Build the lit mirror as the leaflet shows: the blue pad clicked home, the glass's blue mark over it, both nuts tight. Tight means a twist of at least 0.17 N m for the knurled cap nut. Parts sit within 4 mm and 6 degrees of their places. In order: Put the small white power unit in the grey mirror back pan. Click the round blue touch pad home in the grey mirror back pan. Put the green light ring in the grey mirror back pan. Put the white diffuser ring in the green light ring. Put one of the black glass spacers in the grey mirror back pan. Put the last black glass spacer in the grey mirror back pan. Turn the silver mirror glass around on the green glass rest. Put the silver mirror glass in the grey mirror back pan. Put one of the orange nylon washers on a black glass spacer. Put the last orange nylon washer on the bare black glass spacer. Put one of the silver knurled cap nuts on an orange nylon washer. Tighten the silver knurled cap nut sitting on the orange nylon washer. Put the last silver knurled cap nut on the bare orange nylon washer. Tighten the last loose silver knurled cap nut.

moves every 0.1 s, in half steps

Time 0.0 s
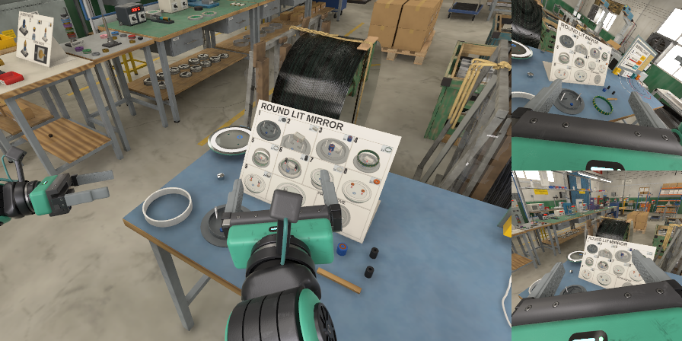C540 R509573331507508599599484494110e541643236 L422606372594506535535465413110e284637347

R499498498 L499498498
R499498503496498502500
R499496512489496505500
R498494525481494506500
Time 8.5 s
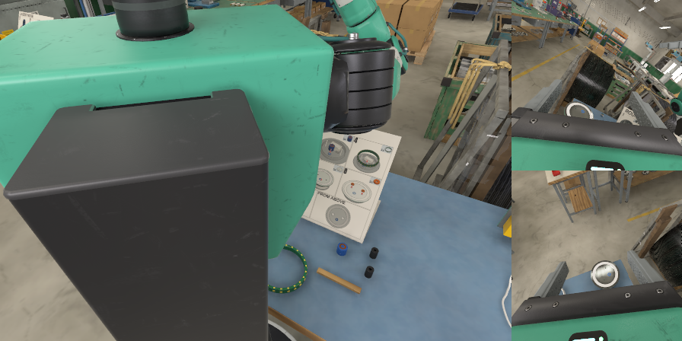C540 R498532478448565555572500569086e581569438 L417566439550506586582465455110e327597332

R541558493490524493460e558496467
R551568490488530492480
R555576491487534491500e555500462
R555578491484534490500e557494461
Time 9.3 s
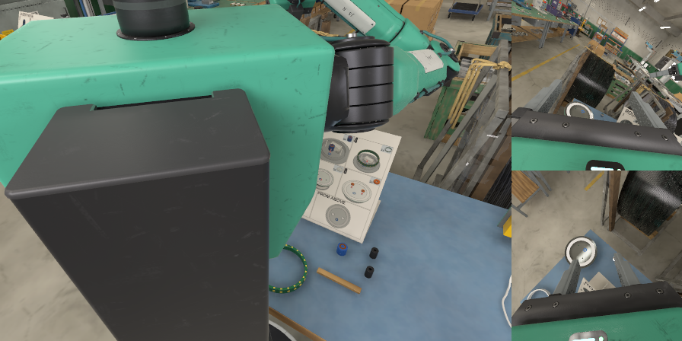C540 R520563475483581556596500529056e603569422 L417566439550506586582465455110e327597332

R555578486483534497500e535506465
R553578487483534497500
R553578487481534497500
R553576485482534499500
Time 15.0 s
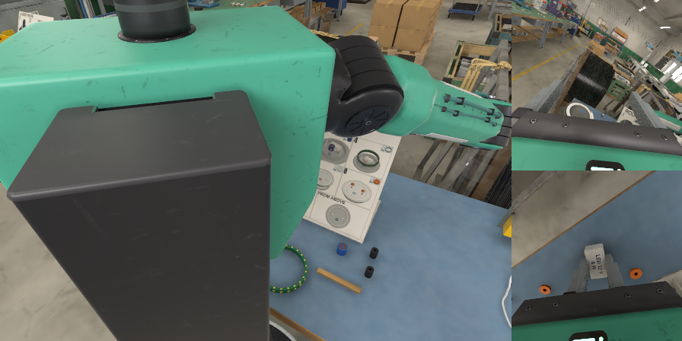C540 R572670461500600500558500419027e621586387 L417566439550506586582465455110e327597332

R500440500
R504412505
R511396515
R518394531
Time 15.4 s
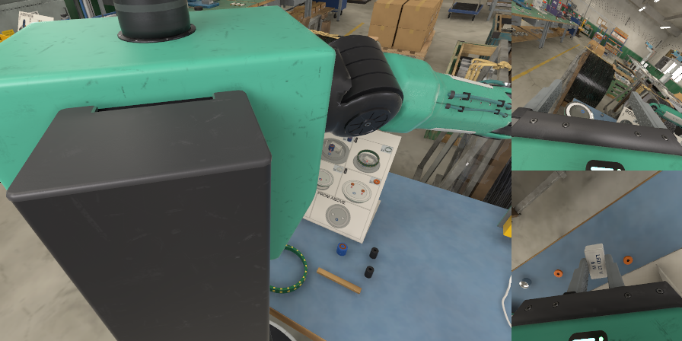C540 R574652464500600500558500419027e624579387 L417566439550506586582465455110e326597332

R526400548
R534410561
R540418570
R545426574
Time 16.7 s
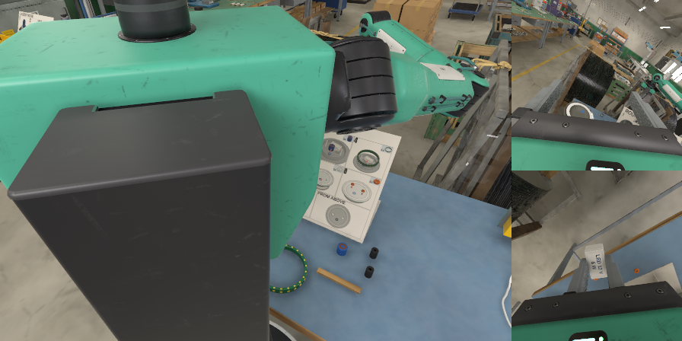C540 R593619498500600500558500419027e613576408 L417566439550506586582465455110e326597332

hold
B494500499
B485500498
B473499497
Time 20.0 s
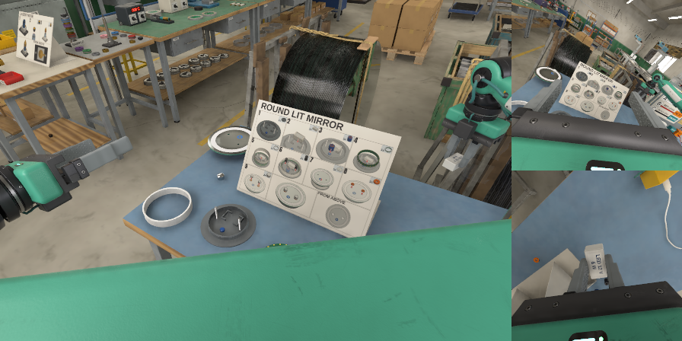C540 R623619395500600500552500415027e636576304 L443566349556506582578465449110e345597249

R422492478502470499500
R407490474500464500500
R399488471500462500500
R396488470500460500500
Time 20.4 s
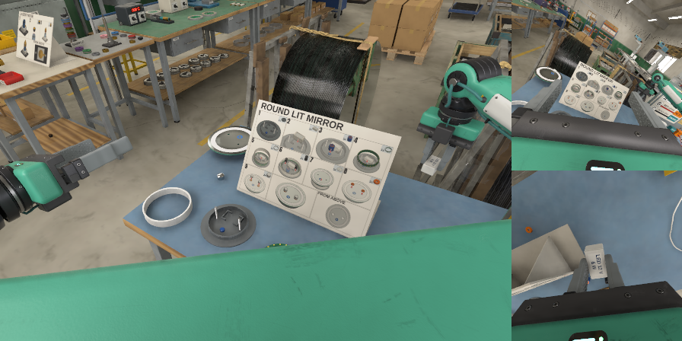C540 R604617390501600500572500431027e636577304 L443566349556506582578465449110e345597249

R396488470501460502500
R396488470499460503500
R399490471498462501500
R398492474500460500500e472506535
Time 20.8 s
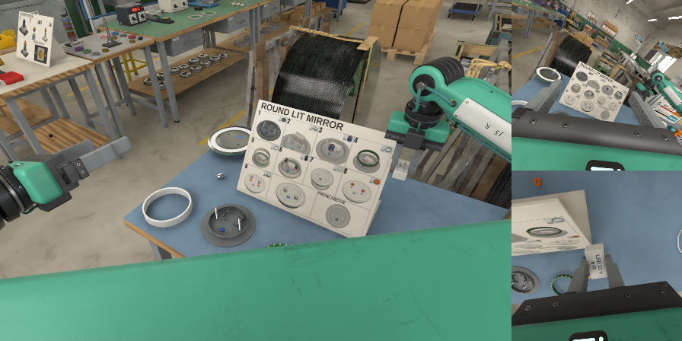C540 R582615384500600500589500454027e632580308 L443566349556506582578465449110e345597249

R398494478500460500500e472498539
R400496482500460500500e464502542
R399502486500462500500e460500547
R402506492500462500500e457494550
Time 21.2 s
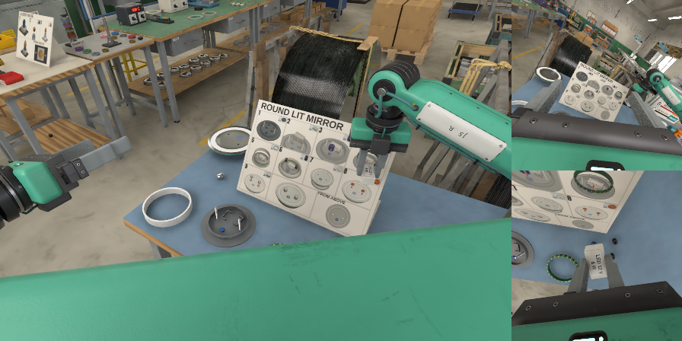C540 R561615381500600500598500481027e625580316 L443566349556506582578465449110e345597249

R403510498500460500500
R402514502501460502500
R403518509501460502500
R405520514501462502500
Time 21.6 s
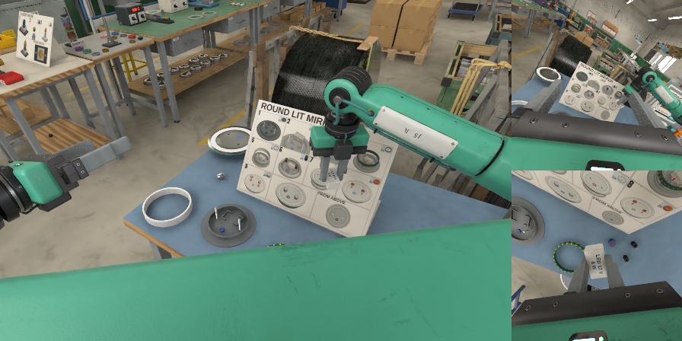C540 R544618381500600500600500507027e614582326 L443566349556506582578465449110e345597249

R407526518500462500500
R407530522500460500500
R407532527500460500500
R408534530503460501500
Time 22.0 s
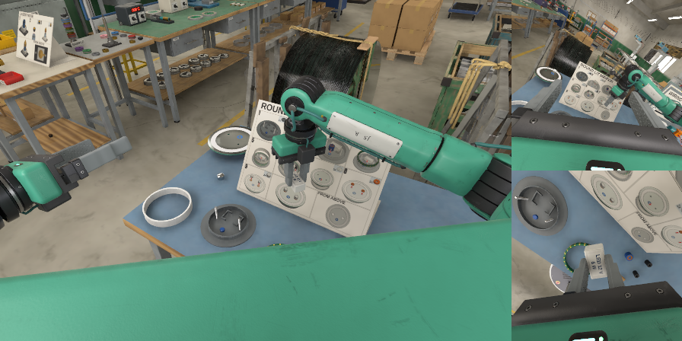C540 R521625387500600499593500538027e598584336 L443566349556506582578465449110e345597249

R408536530503460501500
R409538532503462501500
R407542533501462502500
R409548532501462502500
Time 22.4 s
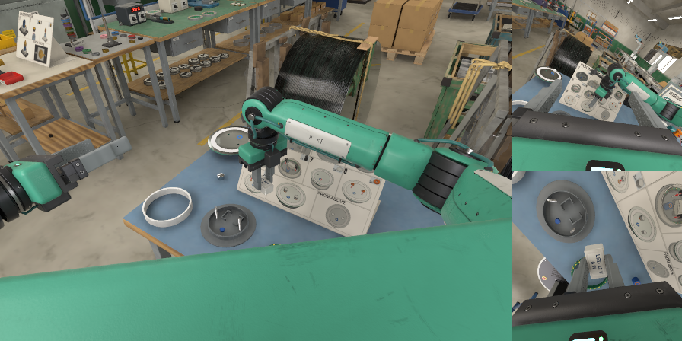C540 R502633394500600499578500562027e579585342 L443566349556506582578465449110e345597249

R415554530503464501500
R425556527503466501500
R439558521503472501500
R455560516501480502500
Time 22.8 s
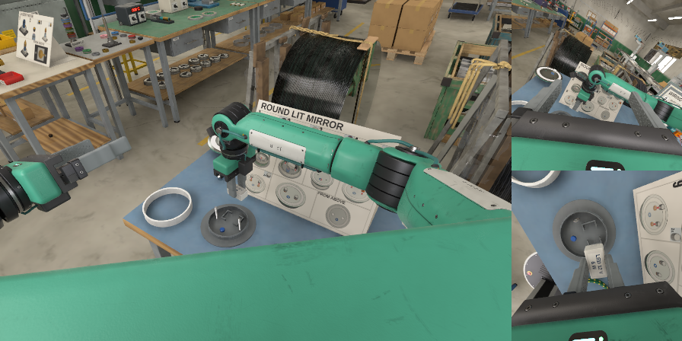C540 R487644399500600499562500578027e561587345 L442566349556506582578465449110e345597249

R472568511500488500500
R487572506500492500500
R496568502
R502556499503500501500
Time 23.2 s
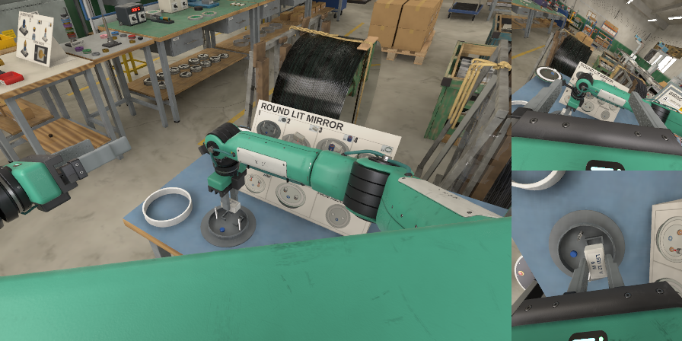C540 R481660401500600499555501584027e553591343 L442566349556506582578465449110e345597249

R503530497
R503510497
hold
hold
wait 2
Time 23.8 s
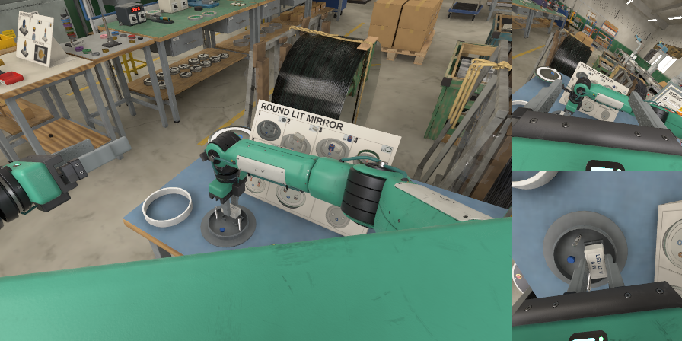C540 R481664401500600500555500583027e552592342 L443566349556506582578465449110e345597249

R504498498
R505498498
hold
hold
hold
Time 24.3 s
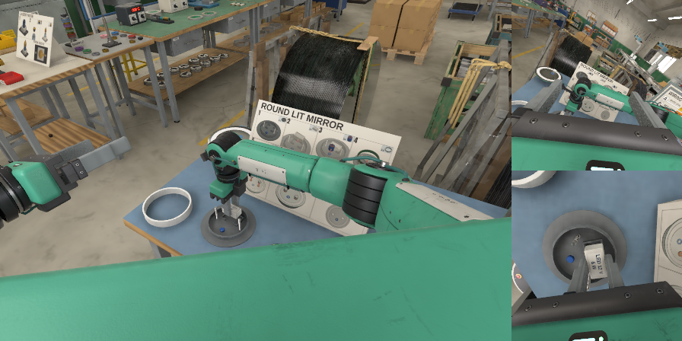C540 R481664401500600500555500583027e553592342 L443566349556506582578465449110e345597249

R502498495
R501502493500498500500
R502506490
R503508492
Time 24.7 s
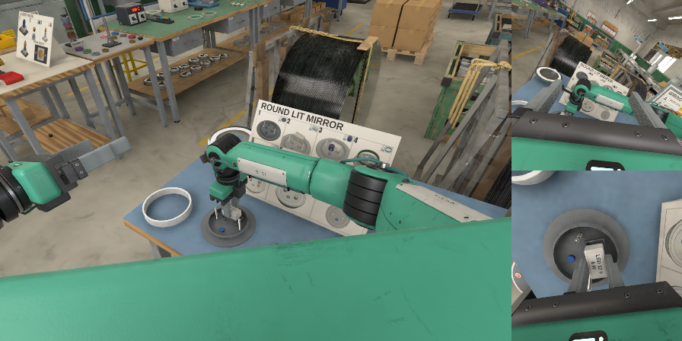C540 R481665400500600500555500584027e553593342 L443566349556506582578465449110e345597249

R503508497
R504508498
R501510497
R503510497
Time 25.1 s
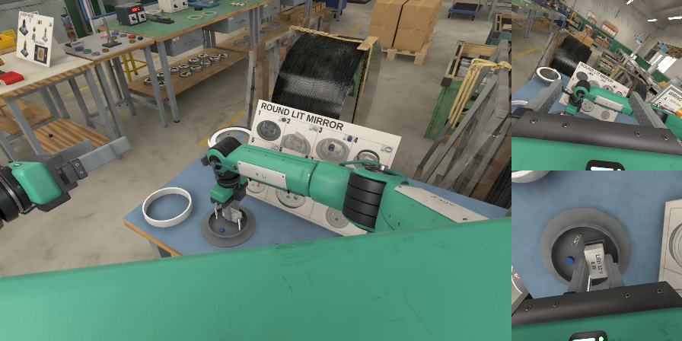C540 R482667400500600500555500584027e552594342 L443566349556506582578465449110e345597249

R501510497
R502510499
R502498499
hold
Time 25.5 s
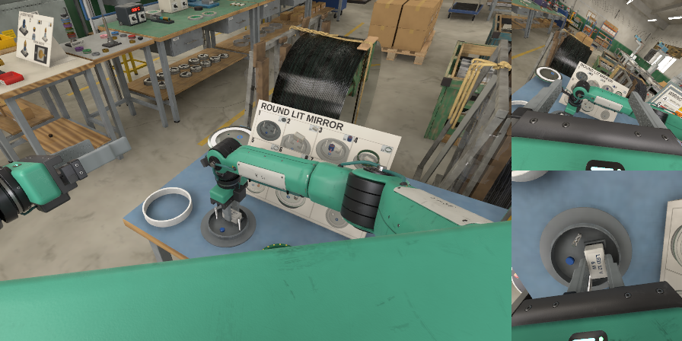C540 R482668400500600500555500584027e552594341 L443566349556506582578465449110e345597249

hold
R503498497
hold
hold
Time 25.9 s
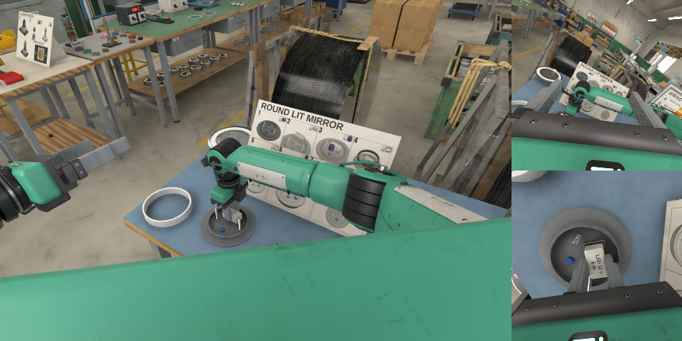C540 R482668400500600500555500584027e552594341 L443566349556506582578465449110e345597249

hold
R501494497
R501488497
hold
R502494499
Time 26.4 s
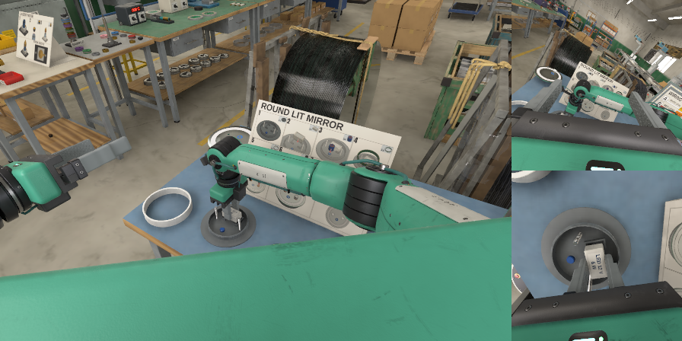C540 R482667400500600500555500584027e553594342 L443566349556506582578465449110e345597249

R502500499
R500504500
R501508497
R501510497
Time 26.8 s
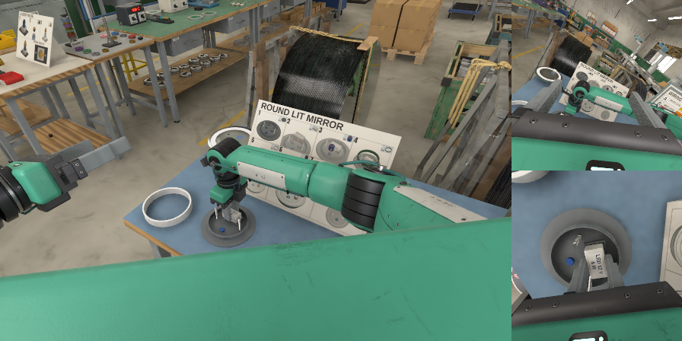C540 R481668400500600500555500584027e552594342 L442566349556506582578465449110e345597249

R503510497
R503498497
hold
R502498499
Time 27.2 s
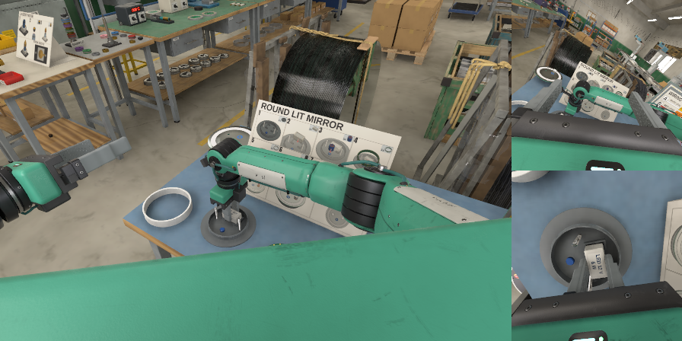C540 R481668400500600500555500584027e552594341 L442566349556506582578465449110e345597249

hold
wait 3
R502500499
R502502499
hold
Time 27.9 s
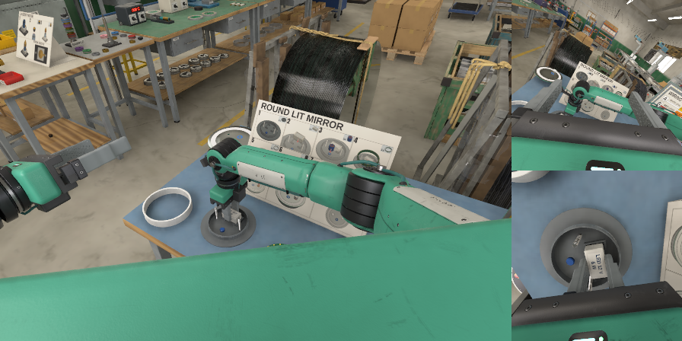C540 R481668400500600500555500584027e552594342 L443566349556506582578465449110e345597249

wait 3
R502502499501500502500
hold
R504502500
R505502498
R503502497
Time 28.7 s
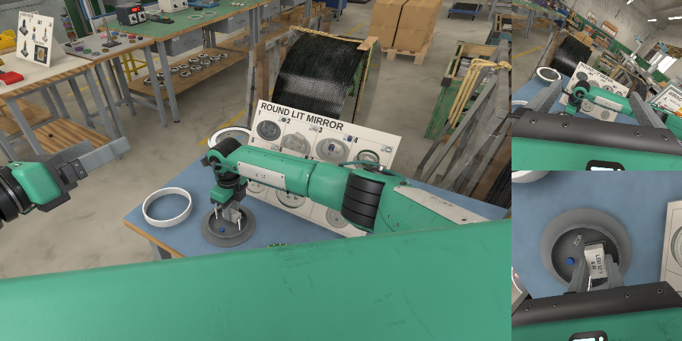C540 R481668400500600500554501584027e552594341 L442566349556506582578465449110e345597249

R502502495
R500502496
hold
R498502496
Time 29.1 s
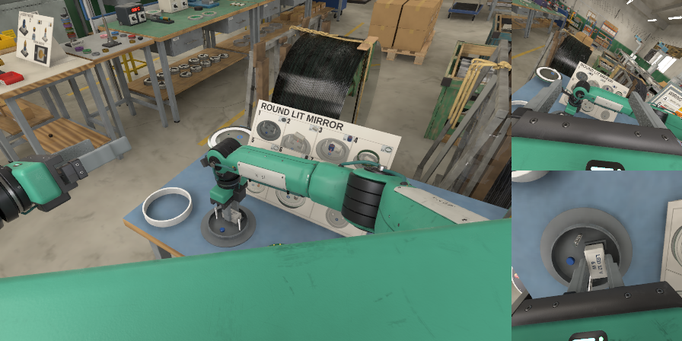C540 R481668400500600500554500584027e552594341 L443566349556506582578465449110e345597249

R497502499
R498502501
R501502502
R503502503
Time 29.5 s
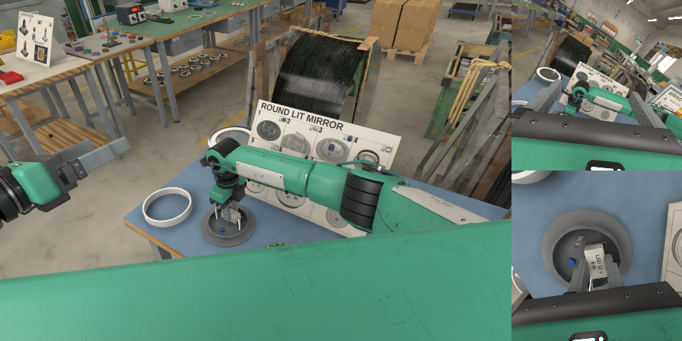C540 R481668400500600499554501584027e551594342 L443566349556506582578465449110e345597249

R506502504
R510502502
R511502500
hold
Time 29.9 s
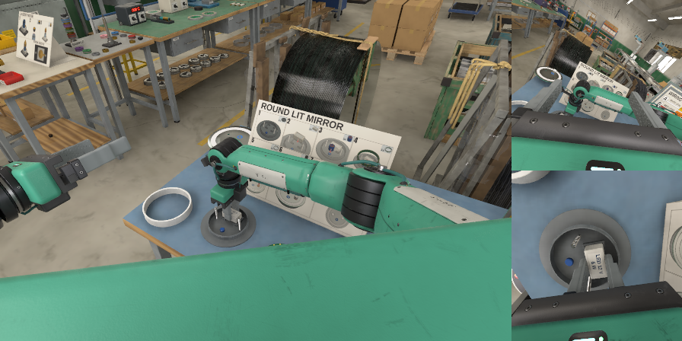C540 R482668400499600500554501584027e552594342 L442566349556506582578465449110e345597249

hold
hold
R502500499
hold
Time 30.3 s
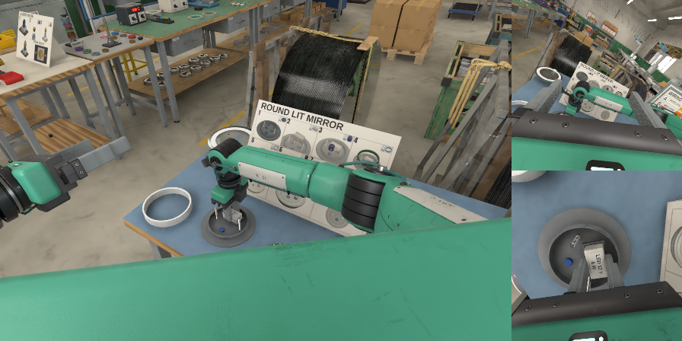C540 R482668400500600500554500584027e552594341 L442566349556506582578465449110e345597249

R502502499
R501502497
R501504497
hold
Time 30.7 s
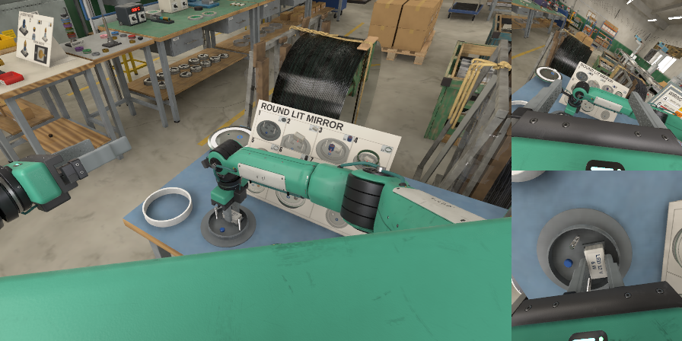C540 R482670400500600500555500584027e552594341 L443566349556506582578465449110e345597249

R504502498
R504502498
R504504498
R504506498
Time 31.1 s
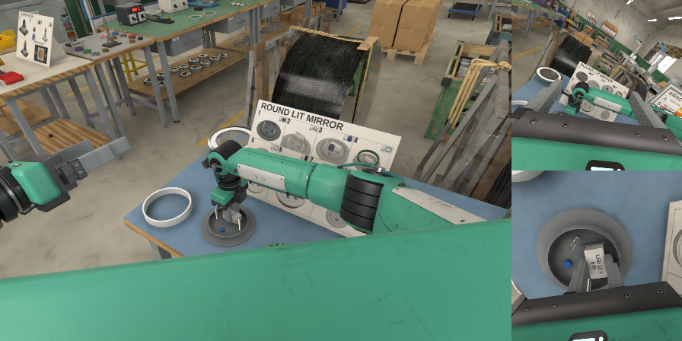C540 R482670400500600500555500584027e551595341 L443566349556506582578465449110e345597249

hold
hold
R503504497498500501500
R503502497
hold
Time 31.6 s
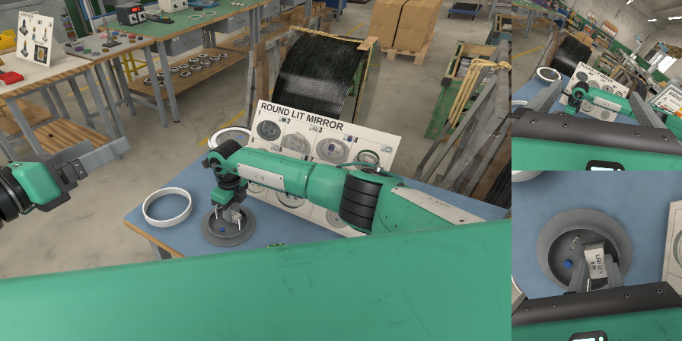C540 R482670400500600499555501584027e551594341 L443566349556506582578465449110e345597249

R502498499
hold
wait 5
L503492501504500498500
L505482506509500496500e503504507
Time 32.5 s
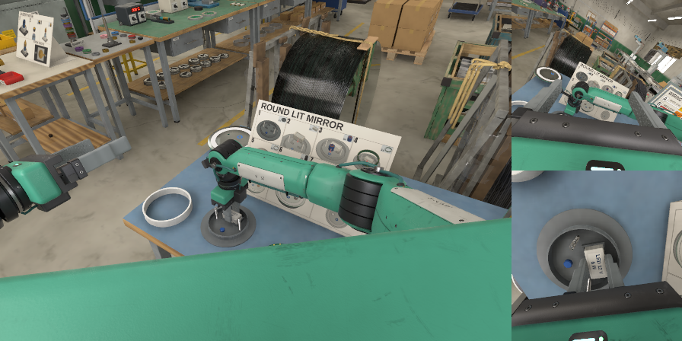C540 R482670400500600499555501584027e551594341 L442565349556505582578465449110e345597249

L508474512516502491500e503502512
L510466513521504488500e505504515
L514460511526506488500e508508518
L519452509530510489500e510510522
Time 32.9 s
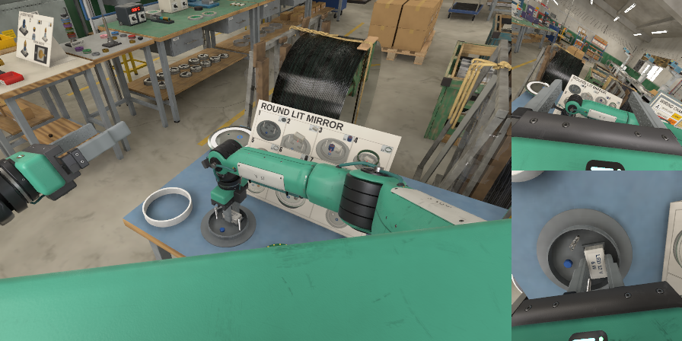C540 R482670400500600499555501584027e551594341 L444559352558490581574467442110e346598252

L526452504532514488500e511510524
L535458495533520491500e510510526
L544468485535526495500e513510529
L553480476536534501500
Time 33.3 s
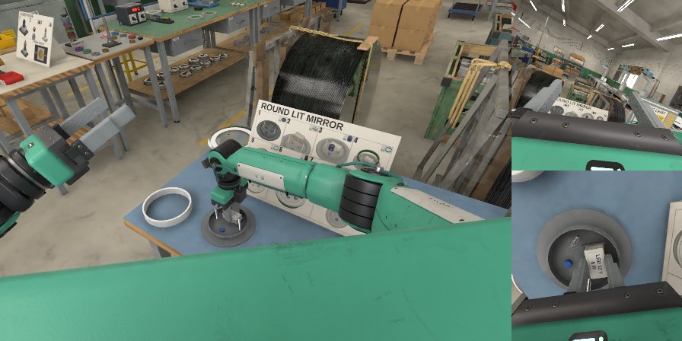C540 R482670400500600499555501584027e551594341 L450550352567468567564478426110e348600257

L564498467533538509500
L570520460529542515500e516510536
L572544456522546525500e519510537
L572572456516546536500e518508540
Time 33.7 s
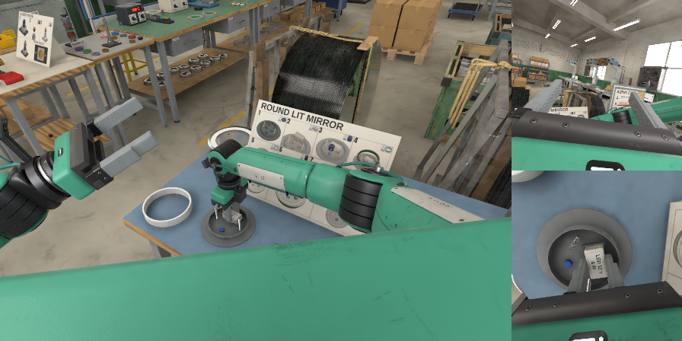C540 R482670400500600499555501584027e551594341 L462553346583463541544498410110e351602264

L564594458512544545500e516502541
L555614462507542550500e518502540
L541626470501538556500e518500540
L526632480497532561500e516498541
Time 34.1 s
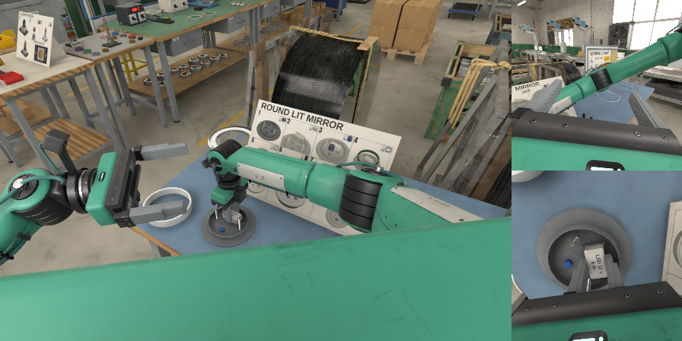C540 R482670400500600499554501584027e551594341 L475577337600496507508515401110e355603272

R503498497 L509634487493524562500e515496537
L497628493492518561500e513496534
L486616498493512558500e514496531
L477600504493508553500e513496529
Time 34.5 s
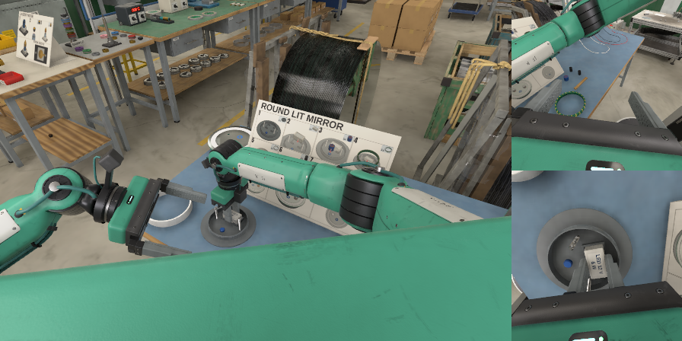C540 R482670400500600499555501584027e551594341 L475603336593537493489509401110e357603278

L473584508493504547500e512496526
L475566507493502538500e510496522
L478548505496500530500e507498516
L486530502498500521500e506498513
